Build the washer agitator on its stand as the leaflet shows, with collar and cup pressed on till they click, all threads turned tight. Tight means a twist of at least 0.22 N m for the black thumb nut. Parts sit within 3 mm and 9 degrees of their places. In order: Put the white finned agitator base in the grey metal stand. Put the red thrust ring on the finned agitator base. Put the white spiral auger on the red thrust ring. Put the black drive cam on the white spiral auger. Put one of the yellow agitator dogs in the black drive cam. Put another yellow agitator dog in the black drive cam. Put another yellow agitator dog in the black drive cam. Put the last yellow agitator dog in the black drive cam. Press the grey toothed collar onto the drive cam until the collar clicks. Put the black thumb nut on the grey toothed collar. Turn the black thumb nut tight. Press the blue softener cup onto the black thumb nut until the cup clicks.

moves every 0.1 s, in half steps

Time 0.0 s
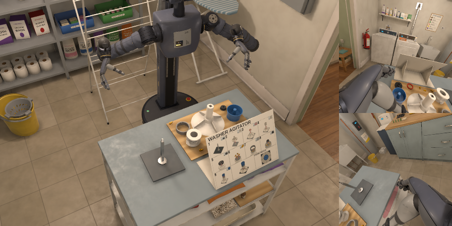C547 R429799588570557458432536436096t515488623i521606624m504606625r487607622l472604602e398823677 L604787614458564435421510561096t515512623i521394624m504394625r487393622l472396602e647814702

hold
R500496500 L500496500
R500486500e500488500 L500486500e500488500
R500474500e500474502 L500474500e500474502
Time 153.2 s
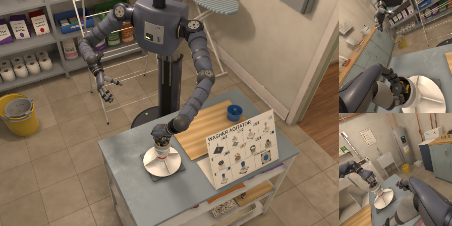C547 R434791557584547473470500405096t515488623i521606624m504606625r487607622l472604602e373794665 L497812493499600500589501454033t516479625i524432625m506432625r490457556l478459551e551759548

L500502502502452498500t498502499i500496500m500495500
L504502501500418498500t499502499i500494500m500494500r500501501l500501501e601506527
L502500502500402498500t500502500i500495500r500501502
L501498504500406500500r500502506l500501504
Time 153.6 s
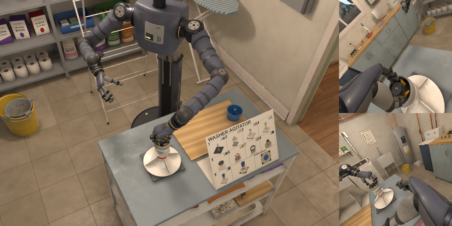C547 R434791557584547473470500405096t515488623i521606624m504606625r487607622l472604602e373794665 L497812493501600500600499504041t515481624i524426625m506426625r490458557l478459551e568760553

L498498502500416502500m501499500r500501504l501501504
L500500500500420500500r500501507l501501506
L500502500500424500500t500499500
L500500502500424500500r500501504l500500504e514508509
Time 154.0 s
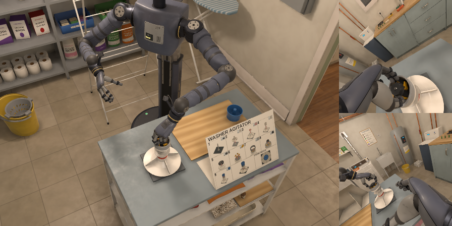C547 R434791557584547473470500405096t515488623i521606624m504606625r487607622l472604602e373794665 L497812493500600501580499560042t515482624i524425625m506425625r490459564l479461557e578757556

L500498500500422500500e497536507
L498500500500412500500e476558503
L498502500500398498500
L500502498500388498500
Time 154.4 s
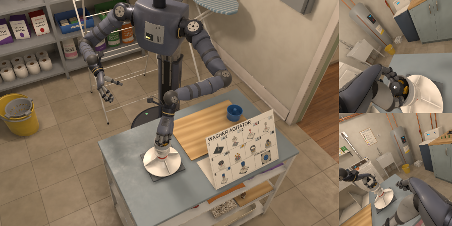C547 R434791557584547473470500405096t515488623i521606624m504606625r487607622l472604602e373794665 L497812493500600501527499596042t515482624i524425625m507425625r490460566l478461560e574766557

L500498498500384498500t500498500i500503500m500502500
L500500500500382498500t500490500i500505500m500510500
L500500500502384498500t500495500i500505500m500507500
L500500500502402498500t500496500i500505500m500501500
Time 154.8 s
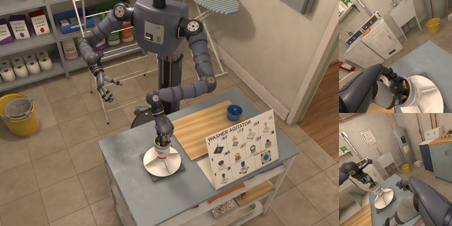C547 R434791557584547473470500405096t515488623i521606624m504606625r487607622l472604602e373794665 L497812492498600500437499578032t514476624i524430625m507429626r490460566l478461560e555771552

L499502504501426496500t500501500i500505500m499499499
L499502506502456498500t501495499i500502500m499505499
Lt502486497i499506498m499510498r500499498l501500498
L501500506504496499500t502479494i498510497m500514496r500500497
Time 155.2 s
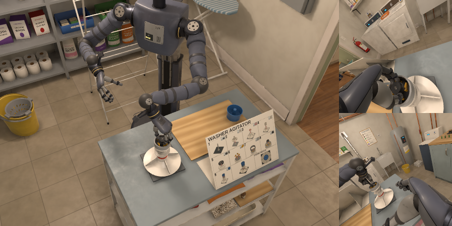C547 R434791557584547473470500405096t515488623i521606624m504606625r487607622l472604602e373794665 L497812492499600499419500558029t516474624i524431625m506429626r490460565l479460559e544772551

Li498511497r500500497l501500497
L499502504504502497500t501478493i498512497m500514495r500500497
L499502504502518498500t502467486i497518494m499520492r500500497l500500498e518492498
L501500504502542500500t503462483i497521493m499522491r500500497l500500498
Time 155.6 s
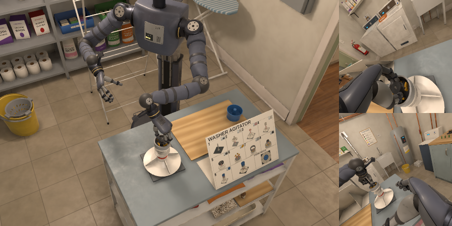C547 R434791557584547473470500405096t515488623i521606624m504606625r487607622l472604602e373794665 L497812492500600499424501565027t516472624i524431625m506429625r490460561l479460556e545772551

L501502504502570502500t502464484r500500497l500499498
L501502504502594502500t501468487i498518494m499520492l501499498
L500502502502606500500t500472489i498515495m499518493r500499497l500499498
L500502502502608500500t501468487i498517495m499520492l500499498e593480525
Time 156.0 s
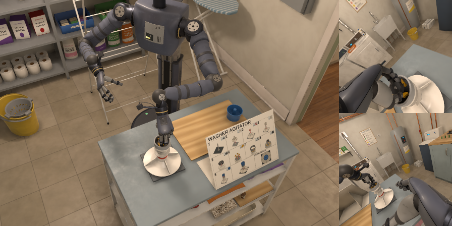C547 R434791557584547473470500405096t515488623i521606624m504606625r487607622l472604602e373794665 L497812493500600500474500597026t516472624i524433625m505430625r490460558l479459553e562770554

L500502502502608500500t501464484i497518494m500521491l500499498
L502502502500608502500t501462483i497519494m500522491r500499499
L502502500500600502500e548474515
L500502500500590502500t501463483r499498499
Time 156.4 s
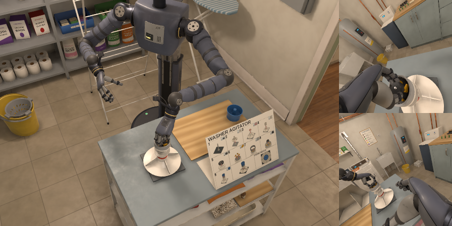C547 R434791557584547473470500405096t515488623i521606624m504606625r487607622l472604602e373794665 L497812493501600500557499583025t516472624i523433625m504431625r490458556l479458551e576765558

L500502498500582502500
L500502498500570502500
L500500498500552502500
L498500498500528502500
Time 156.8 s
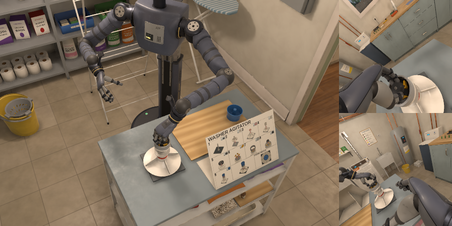C547 R434791557584547473470500405096t515488623i521606624m504606625r487607622l472604602e373794665 L497812493500600500587500549025t518473624i523434625m504432625r490457556l478458551e577764558

Lt498462482i498518494
hold
Lt496463483i498517494
L498502498500506500500
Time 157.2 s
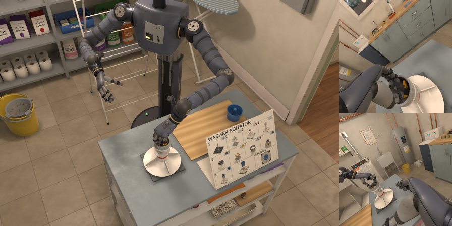C547 R434791557584547473470500405096t515488623i521606624m504606625r487607622l472604602e373794665 L497812493500600500588500548025t518473624i523434625m504432625r490457556l478458551e576764558

L498502498502520500500
L498502498502536500500t495463483
L498502498500556500500
L496502499500566500500
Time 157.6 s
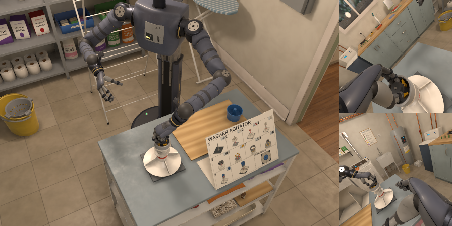C547 R434791557584547473470500405096t515488623i521606624m504606625r487607622l472604602e373794665 L497812493500600500598500518025t518473624i523434625m504432625r490457556l478458551e572765556

L496502499500560500500t494463483m502520491
L496500499500542500500
L496502499502522500500t492463483i499516495m502519491
L496502499
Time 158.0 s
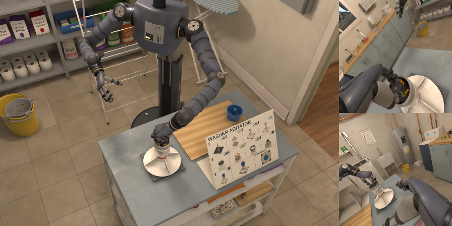C547 R434791557584547473470500405096t515488623i521606624m504606625r487607622l472604602e373794665 L497812493500600500600500494024t519473624i524434625m505432625r490457556l478458551e565765553

L496502499500504500500t490464483i498515495
Li498513496
hold
L496502499502506500500t489465484m500518492
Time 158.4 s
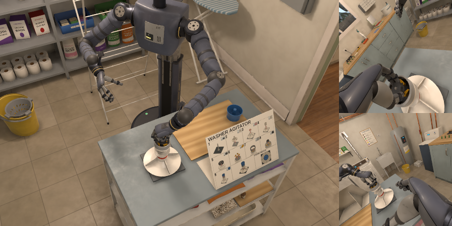C547 R434791557584547473470500405096t515488623i521606624m504606625r487607622l472604602e373794665 L497812493500600500600500493024t519473624i524435625m506432625r490457556l478458551e565765553

L496502499502520500500e475490489
L496502499502540500500
L495502497500560500500
L493502497500568500500
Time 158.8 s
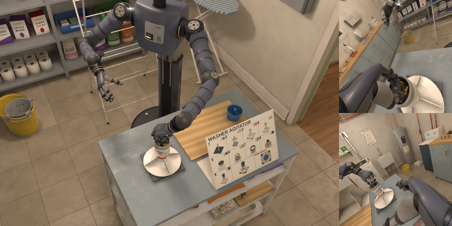C547 R434791558584547473470500405096t515488623i521606624m504606625r487607622l472604602e373794665 L498812493499600500593501462024t520472624i524435625m505432625r490457556l478458551e557763550

L493502497500560498500
L494502499502544498500
L494502499502526498500
hold
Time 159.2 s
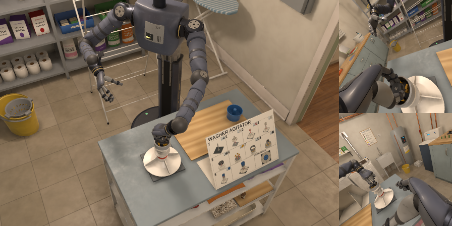C547 R434791557584547473470500405096t515488623i521606624m504606625r487607622l472604602e373794665 L497812493500600501581501441023t523472624i524435625m505433625r490457556l478458551e543760547

hold
L496502499500514500500
L496502499500522500500
L494502499500518498500
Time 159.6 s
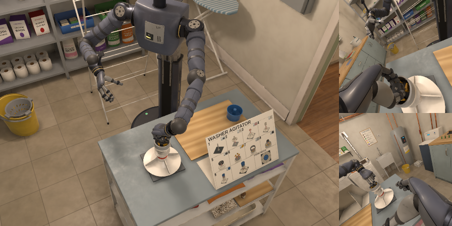C547 R435791558584547473470500405096t515488623i521606624m504606625r487607622l472604602e373794665 L498812493499600500576501436023t524471624i524434625m504433625r490457556l478458551e538758547

L494502499500506498500t490473489i499510497m501515493
L494502499502486498500t494491498i500503499m501505498
L496502499502468498500t499501500i500499500m500499500
L496502499500462498500t499502500i500498500m499497500
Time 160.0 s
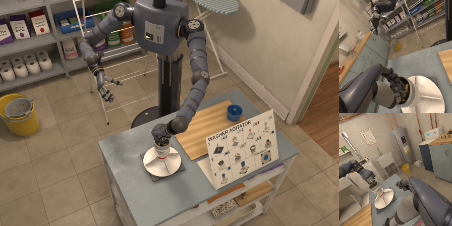C547 R434791557584547473470500405096t515488623i521606624m504606625r487607622l472604602e373794665 L497812493500600500585500447026t525474624i524433625m505432625r490457556l478458551e544760547

L496500501500464500500t499502499i500497500m499496500
L496498501500474500500t499503500i500496500m499495500e542506508
L498494502500486500500t494510500i500491500m501491500r500500503l500501502
L498476502500494500500t491510500m502494500r500501504l501502505
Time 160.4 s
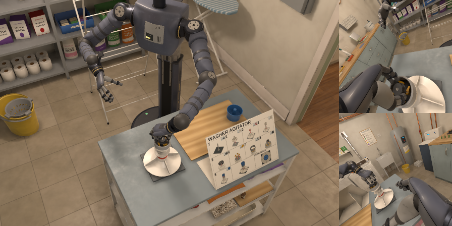C547 R434791557584547473470500405096t515488623i521606624m504606625r487607622l472604602e373794665 L497811493500600500592500461037t523479624i524428625m504426625r490457557l478459552e553762549

L505460503502494500500t491506500m502497500r500502507l500501504
L523456516504484499500t496509500i499490500m501492500r500501504
L541462531506472499500t499515500i499483500m500484500r500499503l500500502
L545476534506470499500t500522500i500477500m500477500r500500502
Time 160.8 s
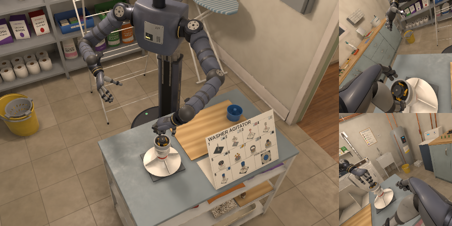C547 R434791557584547473470500405096t515488623i521606624m504606625r487607622l472604602e373794665 L502802497501600503597500475070t515496624i524411625m506411625r490458563l478460557e564761551

L534490526504478499500t500520499i500482500m500478500r500500502l500500502
L515498513502488502500l500500502
L503500504i500495499r500500501
L498500500502500500500r500501501
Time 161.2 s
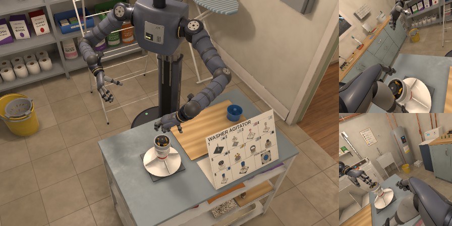C547 R434791557584547473470500405096t515488623i521606624m504606625r487607622l472604602e373794665 L506801500500600504599500483096t515512623i524395625m506394625r490459565l478460559e572761555

Ll501501501
Lr500501501
hold
Le494516501
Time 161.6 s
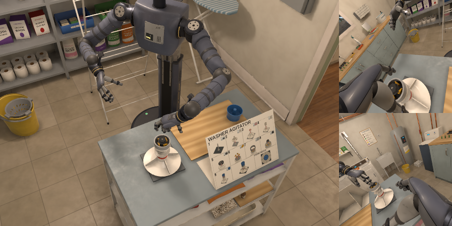C547 R434791557584547473470500405096t515488623i521606624m504606625r487607622l472604602e373794665 L506801500501600505598500483096t515512623i524394624m506393625r490460566l479461560e572761554

Le486532503
Le482538503
Le480536504
L500500500e476536503
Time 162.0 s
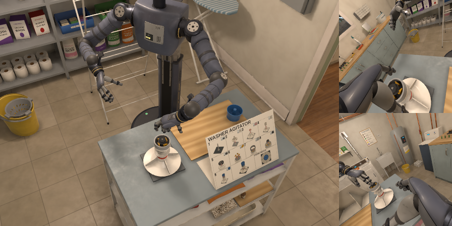C547 R434791557584547473470500405096t515488623i521606624m504606625r487607622l472604602e373794665 L506801500500600505598500483096t515512623i524394624m506393625r490460566l479461560e568769555

Le474534503
L500500500e472534503
Le470534504
Le466532505
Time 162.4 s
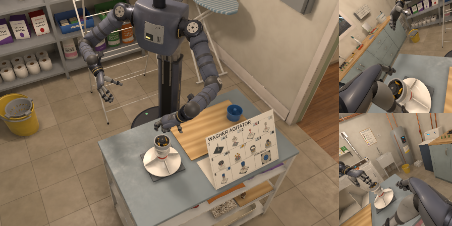C547 R434791557584547473470500405096t515488623i521606624m504606625r487607622l472604602e373794665 L506801500500600505599501483096t515512623i524394624m506393625r490460566l479461560e563776556

Le472524503
hold
hold
hold
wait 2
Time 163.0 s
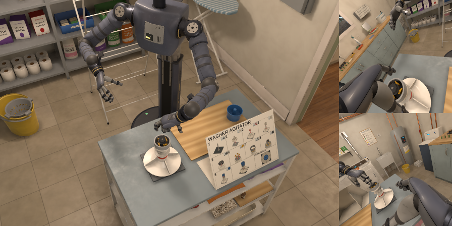C547 R434791557584547473470500405096t515488623i521606624m504606625r487607622l472604602e373794665 L506801500501600505598500483096t515512623i524394624m506393625r490460566l479461560e559779556

hold
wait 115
L517504513502488502500
L536510526504474501500
L558518544507458503500
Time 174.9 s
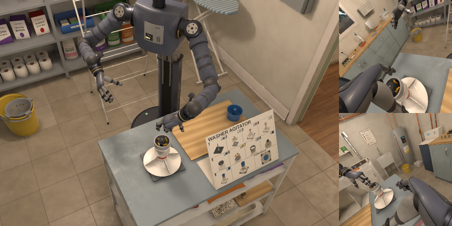C547 R434791557584547473470500405096t515488623i521606624m504606625r487607622l472604602e373794665 L509802502500600506600501492096t515512623i524394624m506393625r490460566l479461560e564782560

L574522557507446507500
L586524565510440508500e608540601
L587522566512436508500e590542613
L587526568513434506500e565548622
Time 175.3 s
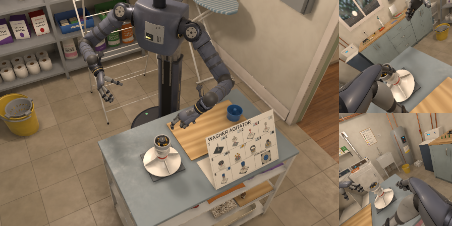C547 R434791557584547473470500405096t515488623i521606624m504606625r487607622l472604602e373794665 L524807514492599510595505530096t515512623i524394624m506393625r490460566l479461560e586791581

L587528570513436506500e550546629
L590530572511434506500e535544636
L594530573512432508500e518544641
L596532575510432508500e507536647
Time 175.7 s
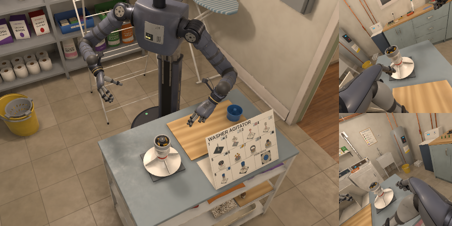C547 R434791557584547473470500405096t515488623i521606624m504606625r487607622l472604602e373794665 L545813531479597511564505577096t515512623i524394624m506393625r490460566l479461560e594801610

L597532577508432509500e491528649
L597532579508432511500
L597532581506430511500
L597534581504430511500
